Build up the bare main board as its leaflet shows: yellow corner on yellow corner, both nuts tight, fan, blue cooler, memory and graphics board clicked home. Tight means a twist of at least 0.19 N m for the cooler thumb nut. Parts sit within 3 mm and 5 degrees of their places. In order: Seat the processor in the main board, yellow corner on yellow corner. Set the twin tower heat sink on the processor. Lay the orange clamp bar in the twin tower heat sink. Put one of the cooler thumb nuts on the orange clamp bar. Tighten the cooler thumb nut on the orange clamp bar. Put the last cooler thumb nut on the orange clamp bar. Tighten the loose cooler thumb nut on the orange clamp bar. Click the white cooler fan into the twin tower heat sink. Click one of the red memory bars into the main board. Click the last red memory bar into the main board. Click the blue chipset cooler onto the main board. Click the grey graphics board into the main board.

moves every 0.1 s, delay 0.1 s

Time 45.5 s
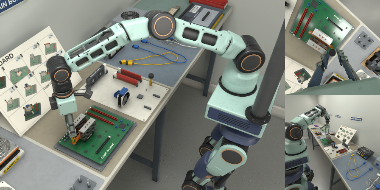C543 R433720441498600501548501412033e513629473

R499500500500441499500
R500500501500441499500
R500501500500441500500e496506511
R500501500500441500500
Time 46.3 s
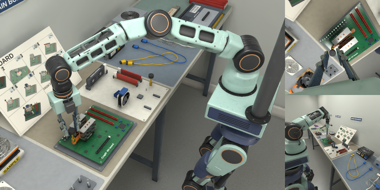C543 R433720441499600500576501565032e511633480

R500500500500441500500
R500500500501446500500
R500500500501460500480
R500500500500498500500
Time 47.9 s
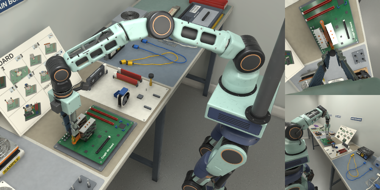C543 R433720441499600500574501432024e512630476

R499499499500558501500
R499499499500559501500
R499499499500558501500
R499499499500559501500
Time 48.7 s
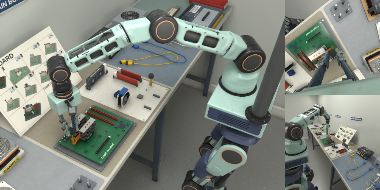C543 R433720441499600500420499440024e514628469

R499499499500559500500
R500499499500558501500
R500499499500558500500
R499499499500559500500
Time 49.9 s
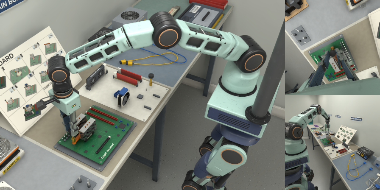C543 R433720441499600500419499558029e516627461

R500501501501440500500
R500501501501440500500
R501501501500441500500e496500513
R501500500500440500500
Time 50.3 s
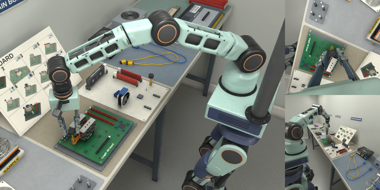C543 R433720440498600501404499473033e515627465

R500500501500440500500
R500500500501440499500
R499500500501440499500
R500500500500440500500
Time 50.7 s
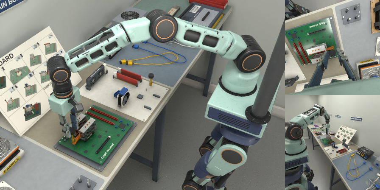C543 R433720441499600501461500408033e514628469

R500500500500441500500
R500500501500441500500
R500500500500440499500
R500500500500440499500e497507511
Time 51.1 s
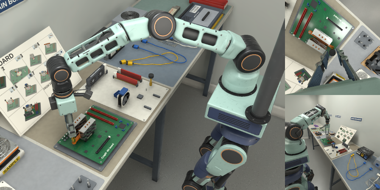C543 R433720441499600500547501412033e513629473

R500500500500440500500
R500500501500441500500
R501500500500441500500
R500501500500441500500
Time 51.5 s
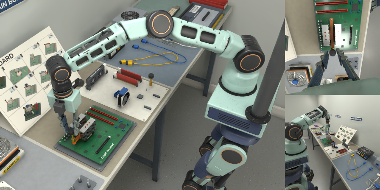C543 R433720441499600500598501481033e512631477

R500500500501440500500
R500500500501441500500
R500500500500440500500
R500501500500440500500
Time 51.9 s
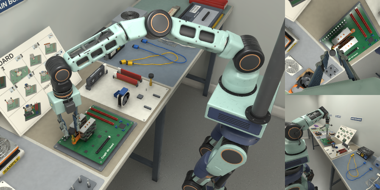C543 R433720441499600501576500565033e511633480

R500500500500442500500e497507508
R500500500500446500500
R500500501500459500479
R500500500500497500500
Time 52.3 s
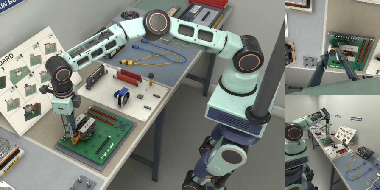C543 R433720441498600500504500600033e510635483

R500500500500536500500
R499500500500555500500
R499500500500559500500
R499500500500559500500e502496495
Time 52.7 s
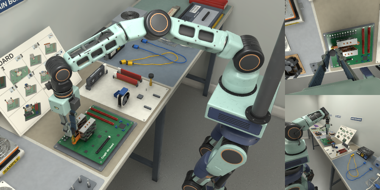C543 R433720441499600500552500585025e510634481

R499500500500559500500
R500499500500559500500
R500499500500559500500
R500499500500559500500
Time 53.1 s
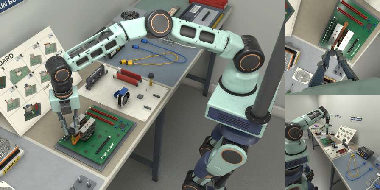C543 R433720441499600500599501513024e511632479

R500499500500558501500
R500499500500559500500
R500499500500559500500e501498494
R500499500500558500500
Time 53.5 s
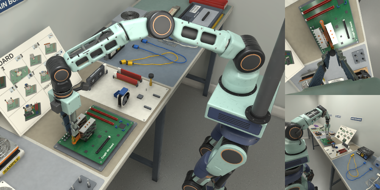C543 R433720441499600500574501432024e512630475

R500499500500559500500
R500499500500559500500
R500499499500558500500
R500499499500558500500
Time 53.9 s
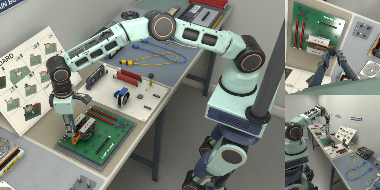C543 R433720441499600500495500400024e513629472

R500499499500559500500
R500499499500558500500
R500499499500558501500
R500499499500559501500
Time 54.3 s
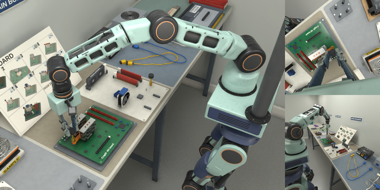C543 R433720441499600500420500440024e514628468

R500499499500558501500
R500499499500559501500
R500499499500559501500e502498494
R499499499500558501500
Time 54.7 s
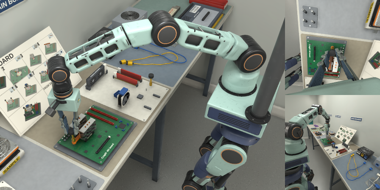C543 R433721441499600501403499523024e515627464

R499499499500555501500
R499499498500534501500
R499499498500512501500
hold
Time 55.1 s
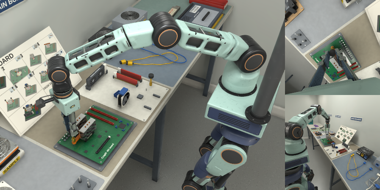C543 R433721441499600501435499576024e516627461

hold
R500500500500500500500
hold
hold
hold
R500500500500500500500
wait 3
R500499499500474501510
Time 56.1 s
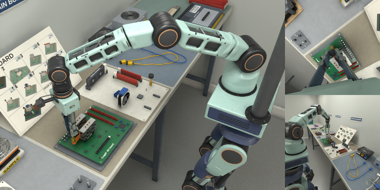C543 R433721441499600501436499577024e516627461

R499499499500449501508
R499499499500441500500
R500500500501441500500
R500500501500441500500
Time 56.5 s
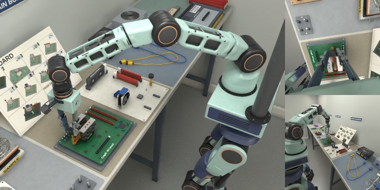C543 R433720440499600500404499528033e516627464

R501500500500440500500
R500501501500441500500
R500500500501440500500
R500500501501440500500
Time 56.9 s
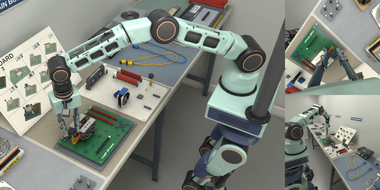C543 R433720441498600500418499443032e515627468

R500500500500440499500
R500500501500440499500
R500500500500440500500e497504512
R500500500500440500500
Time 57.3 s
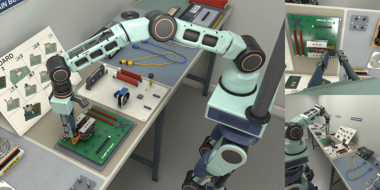C543 R433720441499600500493500400032e513628471

R500500500500441500500
R500500500501441500500
R501500500501441500500
R500500500500440500500
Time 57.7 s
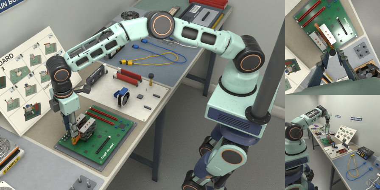C543 R433720441498600501573501432032e512630475

R500501500500441499500
R500501501500441499500
R500500500500441500500
R500499500500440500500
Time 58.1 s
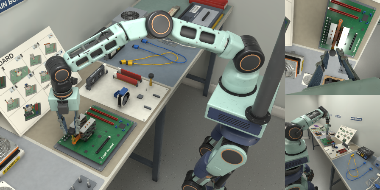C543 R433720441499600500599501514032e511632478

R500500500500440500500e498506509
R500501500500440500500
R500500501500441500500
R500500500500447500500
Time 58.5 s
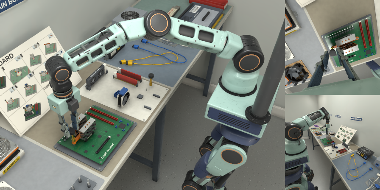C543 R433720441499600500550500586033e510635481

R500500499500458500480
R500500500500497500500
R500500500500536500500
R500500500500555501500e500496497
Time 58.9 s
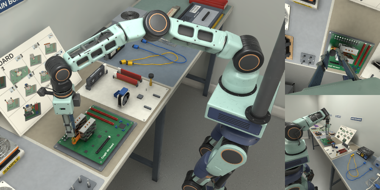C543 R433720441499600500504500600025e510636482

R500500500500559501500
R500500500500560500500
R500500500500559500500
R500500500500558500500
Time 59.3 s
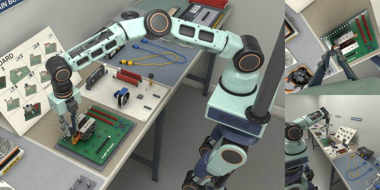C543 R433720441499600500578501563024e511634481

R500499500500558500500
R500499500500558500500
R500499500500559500500
R500499500500558501500
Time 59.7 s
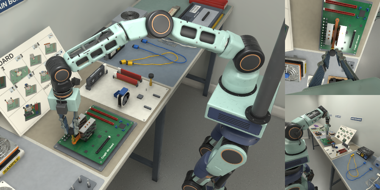C543 R433720441499600500598501480024e512631477

R500499500500558501500
R500499500500559500500e502497495
R499499500500559500500
R500499500500558501500
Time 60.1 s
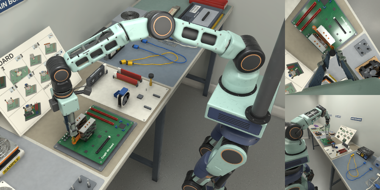C543 R433720441499600500548501412024e513630474

R500499500500559501500
R499499500500559500500
R499499499500558500500
R500499499500558501500
